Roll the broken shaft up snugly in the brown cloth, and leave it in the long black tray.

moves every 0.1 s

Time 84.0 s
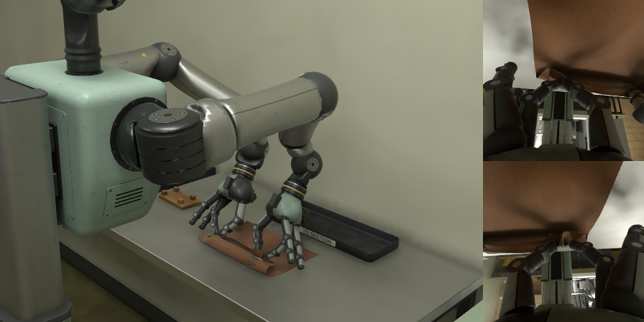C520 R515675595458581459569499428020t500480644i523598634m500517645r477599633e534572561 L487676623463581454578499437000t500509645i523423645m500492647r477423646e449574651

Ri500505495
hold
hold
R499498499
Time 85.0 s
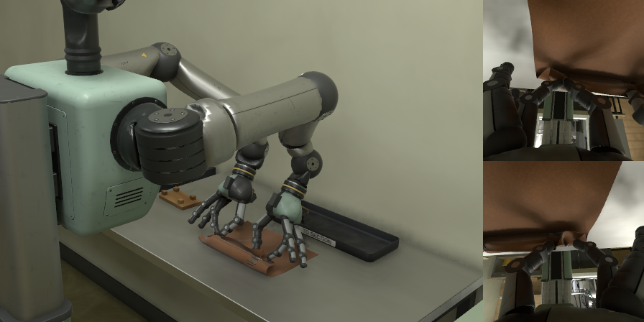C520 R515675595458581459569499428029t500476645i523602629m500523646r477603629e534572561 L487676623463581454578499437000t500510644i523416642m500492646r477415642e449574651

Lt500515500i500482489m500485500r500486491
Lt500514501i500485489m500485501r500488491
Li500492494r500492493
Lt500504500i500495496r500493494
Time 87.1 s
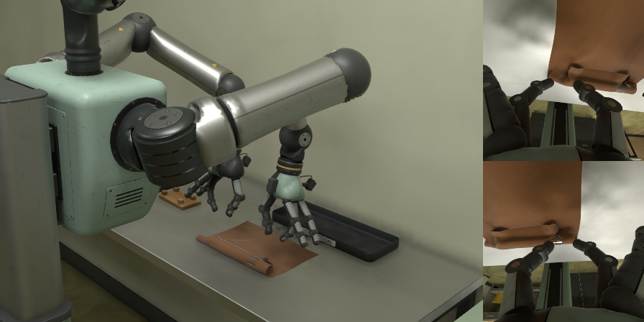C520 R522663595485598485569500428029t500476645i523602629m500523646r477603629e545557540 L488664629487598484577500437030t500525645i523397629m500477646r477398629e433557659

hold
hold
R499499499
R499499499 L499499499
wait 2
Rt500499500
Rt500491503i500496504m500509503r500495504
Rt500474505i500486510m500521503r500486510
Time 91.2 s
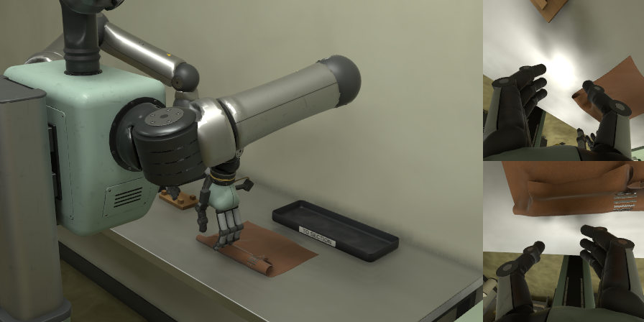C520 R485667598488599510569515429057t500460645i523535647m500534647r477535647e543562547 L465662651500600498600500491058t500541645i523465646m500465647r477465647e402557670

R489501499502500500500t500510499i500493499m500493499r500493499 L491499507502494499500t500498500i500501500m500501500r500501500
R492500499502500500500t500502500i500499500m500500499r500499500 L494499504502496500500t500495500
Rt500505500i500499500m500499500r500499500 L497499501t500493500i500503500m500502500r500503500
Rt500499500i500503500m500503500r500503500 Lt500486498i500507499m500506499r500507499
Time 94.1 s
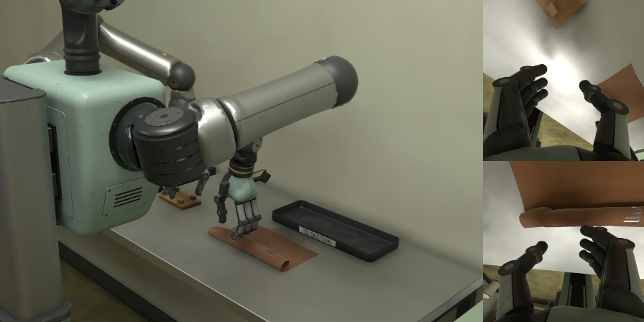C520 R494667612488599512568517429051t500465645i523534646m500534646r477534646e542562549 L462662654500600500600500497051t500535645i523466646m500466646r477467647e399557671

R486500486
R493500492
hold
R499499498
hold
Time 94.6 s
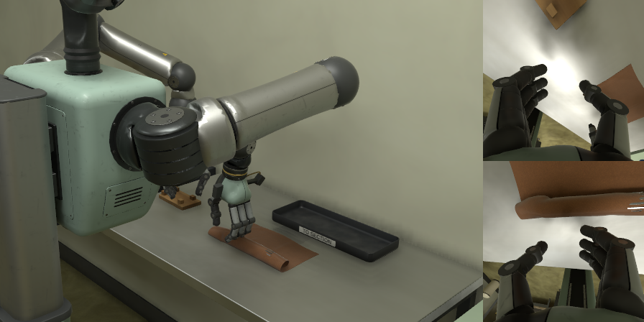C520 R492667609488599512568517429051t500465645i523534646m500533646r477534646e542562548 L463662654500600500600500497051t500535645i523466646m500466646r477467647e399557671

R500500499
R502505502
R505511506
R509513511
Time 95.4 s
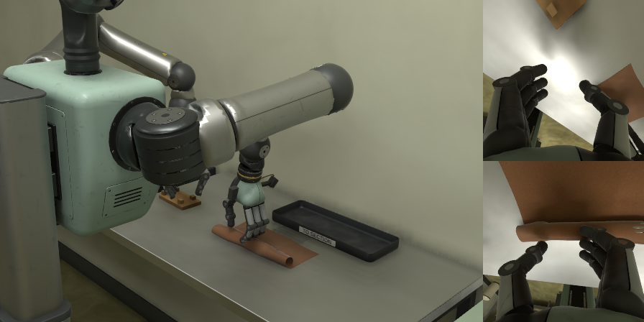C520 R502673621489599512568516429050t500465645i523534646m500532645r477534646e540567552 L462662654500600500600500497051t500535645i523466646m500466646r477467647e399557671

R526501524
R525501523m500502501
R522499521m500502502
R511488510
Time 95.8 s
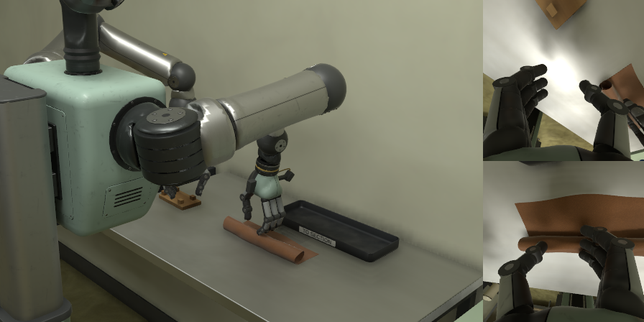C520 R512672630488599511568516429052t500465645i523534646m500534647r477533646e538567556 L463662654500600500600500497051t500535645i523466646m500466646r477467647e399557671

R496480495
R480483479
R470494469
R473499472
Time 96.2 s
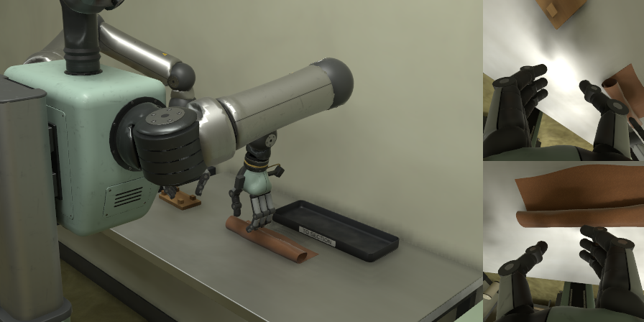C520 R503667621489599512568517429052t500465645i523534646m500534647r477534646e540564552 L462662654500600500600500497051t500535645i523466646m500466646r477467647e399557671

R483500482e502497496
R491501492
R497500497
hold
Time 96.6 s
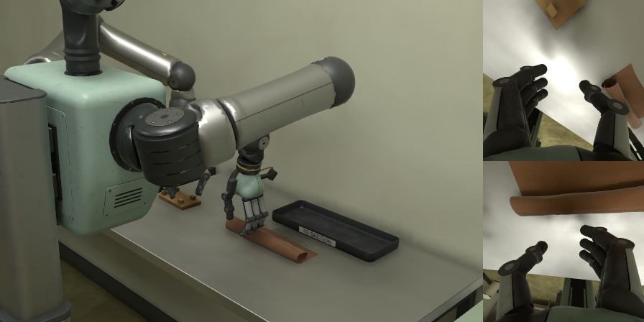C520 R500667619488599512568517429052t500465645i523534646m500534647r477534646e541563550 L463662654500600500600500498051t500535645i523466646m500466646r477467647e399557671

hold
R503504502
R506510506
R510513510
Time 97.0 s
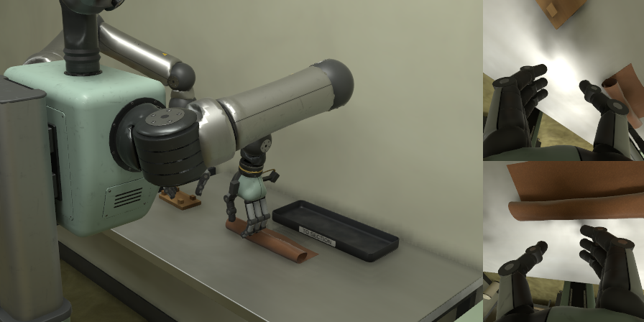C520 R502670621488599512568517429052t500465645i523534646m500534647r477534646e540564551 L462662654500600500600500497051t500535645i523466646m500466646r477467647e399557671

R514513514
R519507518
R523502521501500500500
R524503523
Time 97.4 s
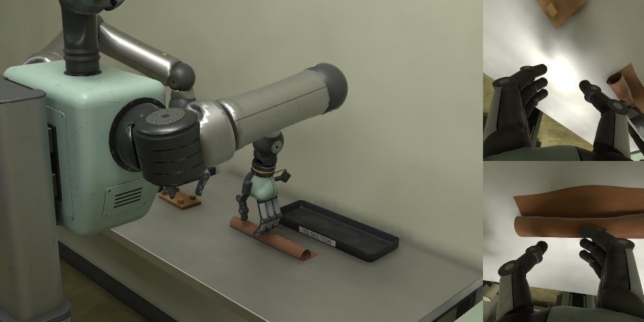C520 R509672628489599512568516429052t500465645i523533646m500534647r477534646e538567555 L462662654500600500600500497051t500535645i523466646m500466646r477467647e399557671

R525502523
R525501523m500501500
R523500520
R521493506499500499500m500503501
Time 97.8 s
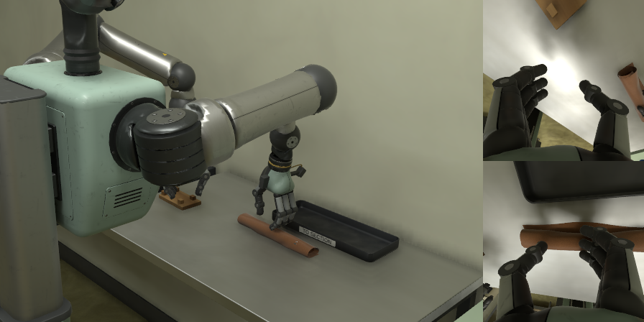C520 R520672638488599511568516429050t500465645i523534646m500532646r477534646e534569560 L462662654500600500600500498051t500535645i523466646m500466646r477467647e399557671

R518486488498500497500 L501499498500499500500
R520489472496500495500m500501500 L506499496500497500500
R522496462495500494500 L514500493500494500500
R518500468495500495500 L526502491500489499500
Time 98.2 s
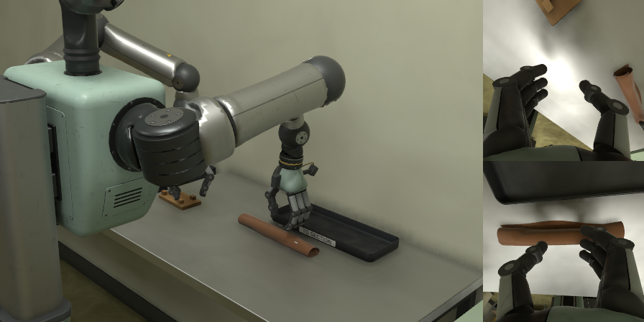C520 R530669626496600505569506428052t500465645i523534646m500534646r477534646e537564555 L467662653500600500600500504051t500535645i523466646m500466646r477467647e402557671

R512501480496502497500 L536504489499484499500
R506500490497510499500 L541506488499482500500
R501500496499521500500 L542506487499482500500e543506489
R499499498499534500500 L543505486499482499500
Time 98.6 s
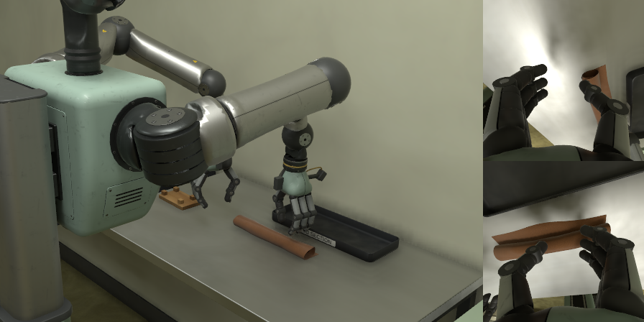C520 R532669623498600502551503414052t500465645i523534646m500534646r477534646e539564553 L485665648501600498595500531051t500535645i523466646m500466646r477466647e418560667

R499499498498543501500 L541504486500482499500
R499499499498550501500 L542505486500481499500
R500500499498553501500 L542505487499482499500
R500500499498554501500e502513500 L541505487499482499500
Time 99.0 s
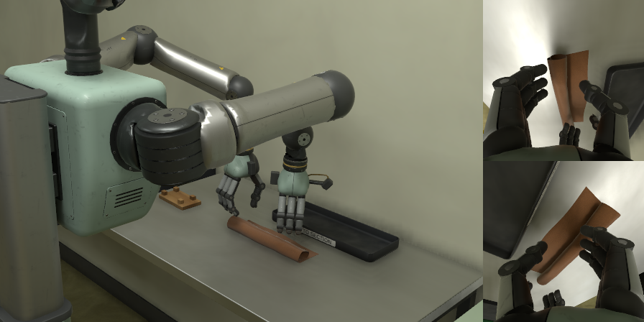C520 R532669623498600502479501402052t500465645i523534646m500534646r477534646e541570552 L503668642502600497583500556051t500535645i523466646m500466646r477466647e434565661

R499500499498551501500 L538505488499483499500
R499498499499542501500 L529503491500487499500
R499499499499531501500e499499501 L517501494500492499500
R499499499499518500500 L508500496
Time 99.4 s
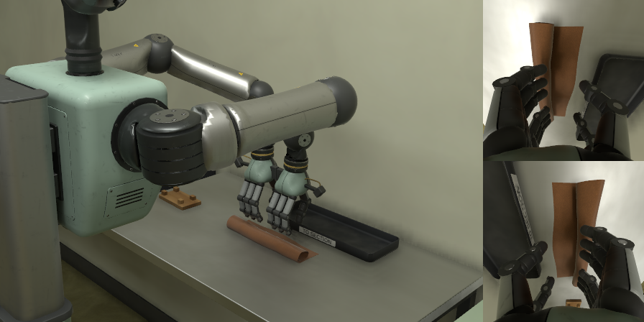C520 R532669623498600502429500429052t500465645i523534646m500534646r477534646e542572551 L515669638503600497572500569051t500535645i523466646m500466646r477466647e445569654

L501500499500499500500
R498499500500501500500
hold
hold
hold
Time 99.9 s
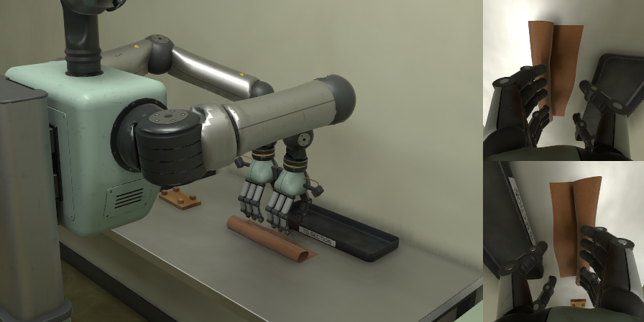C520 R532669623498600502428500431052t500465645i523534646m500534646r477534646e541572552 L515669639502600497572500569051t500535645i523466646m500466646r477466647e446569653

hold
R498499499
L498499500
hold
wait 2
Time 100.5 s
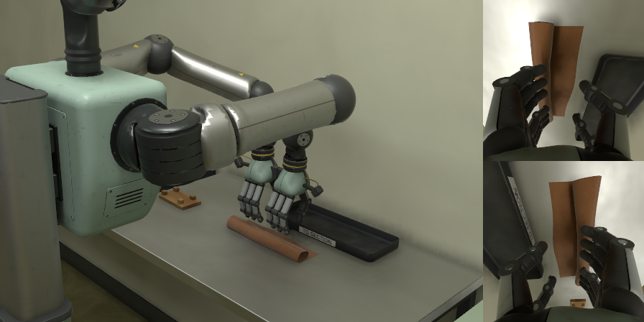C520 R532669623498600502428500431052t500465645i523534646m500534646r477534646e541572552 L515669639503600497572500569051t500535645i523466646m500466646r477466647e445569653

L491498502
L480497505
L466494509e473494519
R498499500500498500500 L455493512e463491523
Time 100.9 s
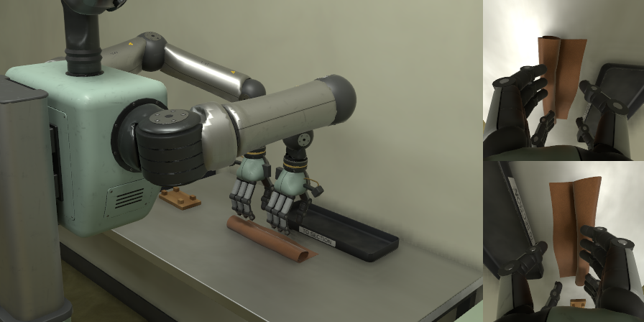C520 R532669623498600502428500431052t500465645i523534646m500534646r477534646e541571552 L509669640502600497572500569051t500535645i523466646m500466646r477466647e438568658

R498499500500489499500 L449492514e456491524
R499499499501479499500 L447492514e455495521
R500499499502467499500 L447492514e453494518
R500499499502457499500 L449492514
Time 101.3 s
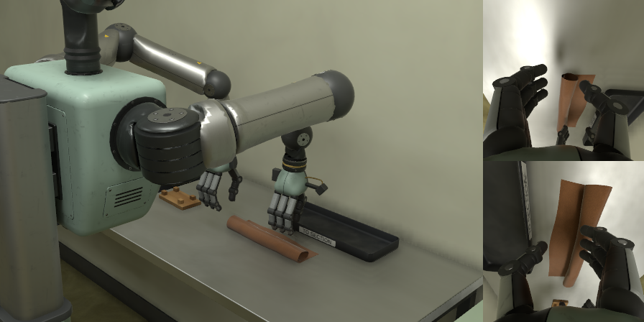C520 R532669623498600503452501412052t500465645i523534646m500534646r477534646e541569552 L485665647503600497572500569051t500535645i523466646m500466646r477466647e418564668

R499499498501450499500 L449492514
R499499499502447499500 L452493513
R499499499502447499500 L463494509
R500499499502450499500 L476496505
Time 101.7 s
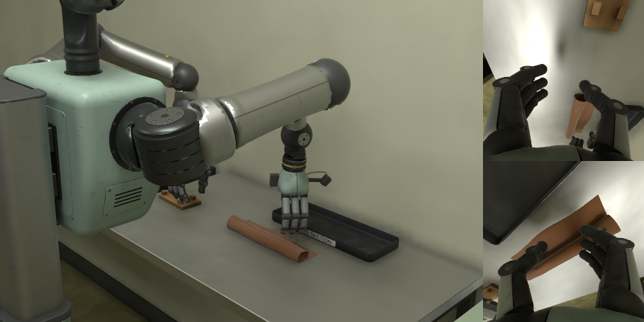C520 R531669623498600502526502404052t500465645i523534646m500534646r477534646e538564554 L465662653503600497572500569051t500535645i523466646m500466646r477466647e397563673

R501499498502457499500 L489498502
R501499498502468499500 L498499500
R500500498501482500500
R499499499500495500500
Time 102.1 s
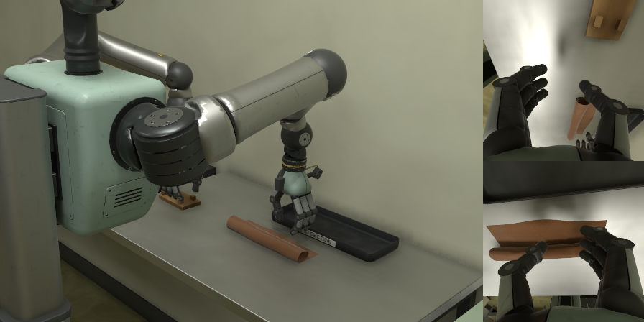C520 R532669623498600502569503428052t500465645i523534646m500534646r477534646e537560554 L462662654503600497572500569051t500535645i523466646m500466646r477466647e394563673

R499499499
R500499499500500500500
hold
hold
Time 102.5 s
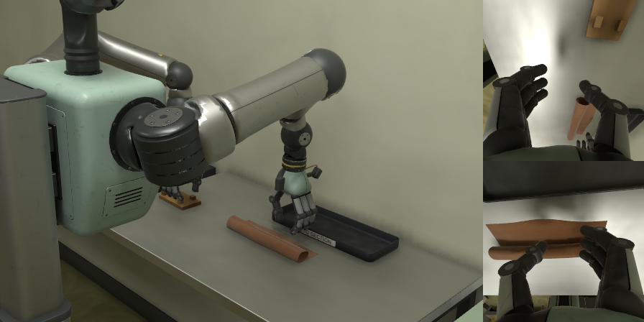C520 R532669623498600502569503428052t500465645i523534646m500534646r477534646e537560555 L462662654503600497572500569051t500535645i523466646m500466646r477466647e394563673

hold
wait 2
R500499498e498498502 L500499498
hold
hold
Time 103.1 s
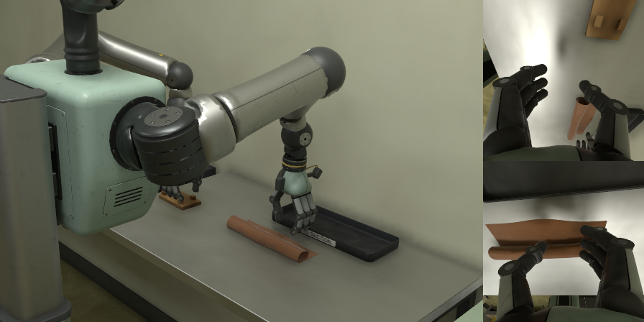C520 R532669623498600502569503428052t500465645i523534646m500534646r477534646e536559555 L462662654503600497572500569051t500535645i523466646m500466646r477466647e394563673

hold
R493499498501500501500
R483498497502500501500
R469497495503500502500
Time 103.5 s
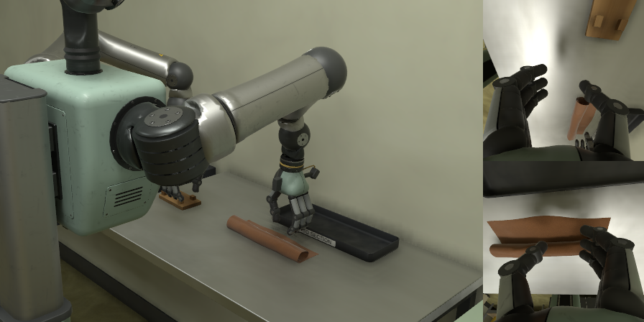C520 R528669623497600503569505428052t500465645i523534646m500534646r477534646e537559554 L462662654503600497572500569051t500535645i523466646m500466646r477466647e394563673

R458496495504500504500
R452496495504500505500
R452498494504500504500
R461501497504500504500
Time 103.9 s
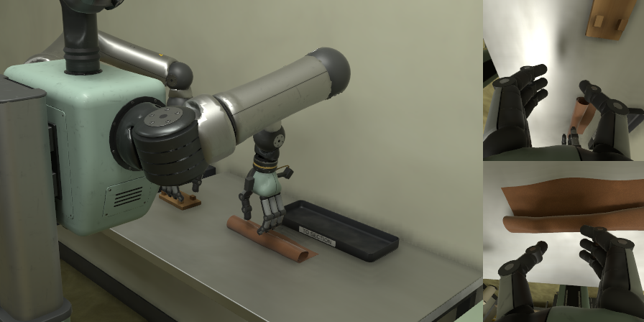C520 R511668621492599509569512428052t500465645i523534646m500534646r477534646e538559552 L462662654503600497572500569051t500535645i523466646m500466646r477466647e394563673

R472505500503500503500
R490510505502500502500
R506513509
R518510515
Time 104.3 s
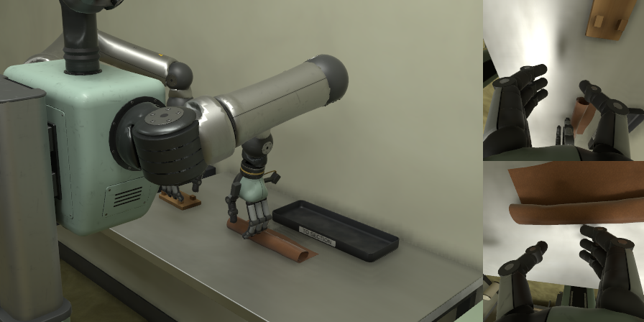C520 R503672623488599512568517429052t500465645i523534646m500534646r477534646e538563554 L462662654503600497572500569051t500535645i523466646m500466646r477466647e394563673

R522503520
R524503522 L500499499
R525503523
R524501522
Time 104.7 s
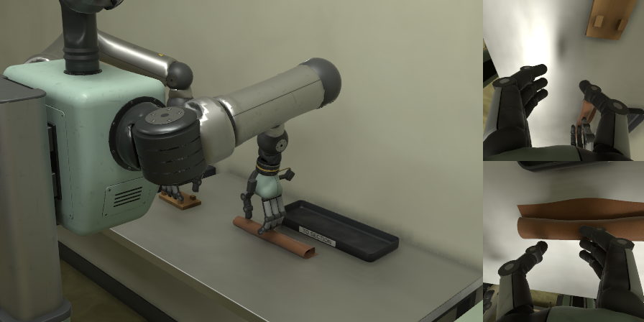C520 R512673632489599512568517429051t500465645i523532646m500534646r477534646e535565559 L462662654503600497572500569051t500535645i523466646m500466646r477466647e394563673

R524498519i500501501
R521493504499500499500m500502502
R519488488497500497500m500503502 L501499498
R521490473496500495500m500501501 L506499496
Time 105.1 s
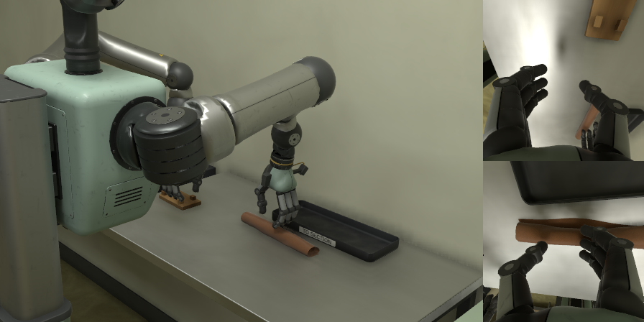C520 R521671637490599510568514429052t500465645i523534647m500534647r477534646e533564560 L462662654503600497572500569051t500535645i523466646m500466646r477466647e395563673

R523496465495500494500 L513500494
R520500470495500495500 L525502491
R513500481496501497500 L535504489
R506500491498510499500e500499500 L540506488e543501492
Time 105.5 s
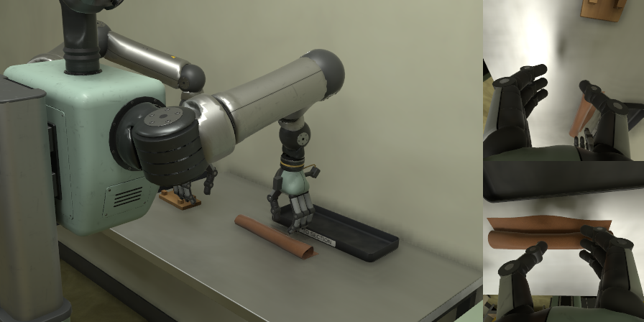C520 R531669624498600503569504427052t500465645i523534647m500535647r477534646e536560555 L473663651502600497572500569051t500535645i523466646m500466646r477466647e405564672

R502500496499522500500 L543506487e545501489
R500499498499534501500 L542505486e544505487
R499499499498543501500 L543505485e543506485
R500499499498549501500 L543504487
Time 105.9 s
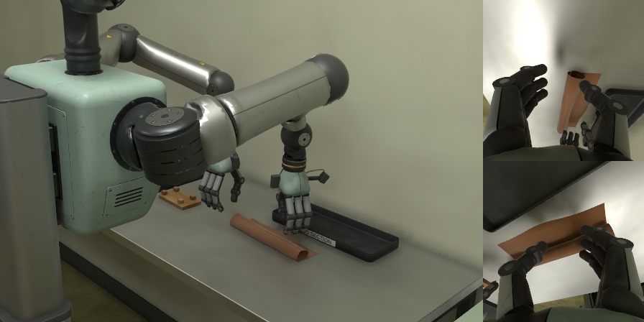C520 R531669623498600502528503404052t500465645i523534647m500535647r477534646e538563554 L491666646502600497572501569051t500535645i523466646m500466646r477466647e424565666

R499500499498553501500 L544505487
R500499499498554501500 L542505487
R499499499498551501500 L537505488
R499499499499542501500 L526503491
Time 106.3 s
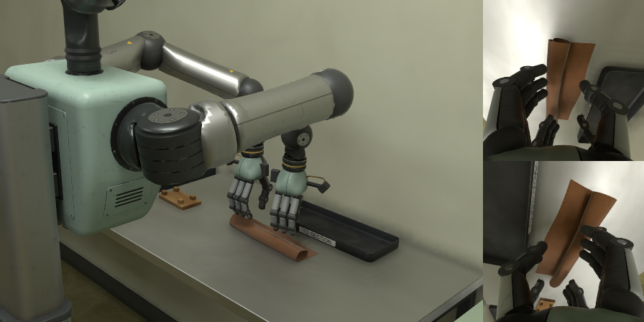C520 R532669623498600502452501412052t500465645i523534647m500535647r477534646e540570553 L510669640502600497572501569051t500535645i523466646m500466646r477466647e441568657

R499499499499532500500 L517501494
R499499499499518500500 L507500497
hold
hold
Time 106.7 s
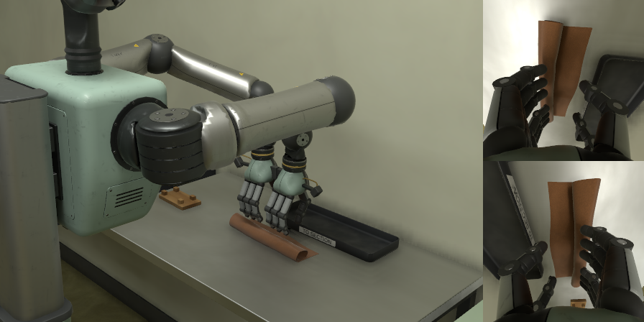C520 R531669623498600502428500431052t500465645i523534647m500535647r477534646e541572552 L515669639502600497572500569051t500535645i523466646m500466646r477466647e445569654

L499499500
hold
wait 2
L498500500
hold
